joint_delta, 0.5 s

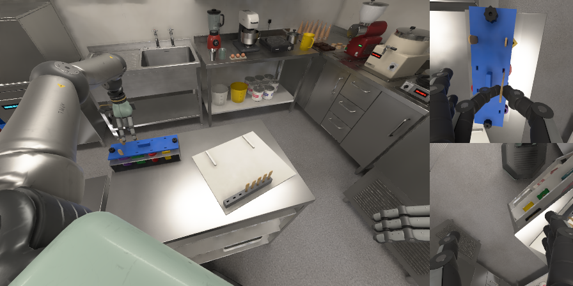R joints -17 129 29 136 -66 30 68, 378 -303 367, 0 0 -100, 0 100 0, 126, tips 0 -75 145, 23 74 147, 0 74 147, -23 74 147. L joints 100 53 -138 37 -73 36 -66, 509 665 189, -7 -5 -100, 78 62 -8, 0, tips 0 9 145, 23 -80 145, 0 -6 146, -23 -78 145. Torso joints 925. Base. Head 25 47. Camera 127 35 751, 61 29 -74, 43 -90 0

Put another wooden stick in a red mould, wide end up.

L476490494478511525493500t500492497i500500500m500512494r500499500 B500500500 E499500
